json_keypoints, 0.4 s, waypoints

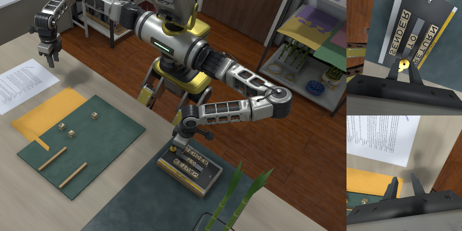R 350 -400 119, 0 0 -100, -91 -42 0, 35. L 322 289 86, 1 -1 -100, 99 17 0, 24. Base. Camera 932 555 1075, -56 -30 -77, -60 79 13
{"right": {"points": [349.8, -400.0, 239.4, 374.9, -388.3, 119.5, 325.2, -411.6, 119.4]}, "left": {"points": [321.3, 289.4, 206.4, 343.8, 292.3, 86.5, 300.0, 284.9, 86.4]}, "base": [0.0, 0.0, 0.000]}

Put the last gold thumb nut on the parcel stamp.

{"right": {"points": [349.8, -400.1, 239.4, 374.9, -388.3, 119.5, 325.3, -411.8, 119.4]}, "left": {"points": [320.3, 387.3, 206.3, 336.5, 399.0, 86.4, 305.1, 375.2, 86.3]}, "base": [0.1, 0.0, 0.000]}
